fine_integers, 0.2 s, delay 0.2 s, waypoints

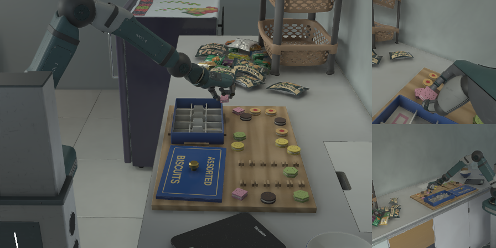R 381 -553 96, 47 -17 -86, -1 -98 19, 13, tips 15 27 124, 15 66 125, 7 44 70. Base. Camera -1228 -470 783, 90 3 -44, 2 -100 -1
38134,-55320,9578,28671,601,7218,1309,1511,2684,12421,1510,6601,12541,681,4385,6978,0,0,0

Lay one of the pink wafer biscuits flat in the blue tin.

42149,-51541,8489,28365,2578,6936,11,1547,3075,12350,1592,6196,12486,670,4395,7046,83,0,11
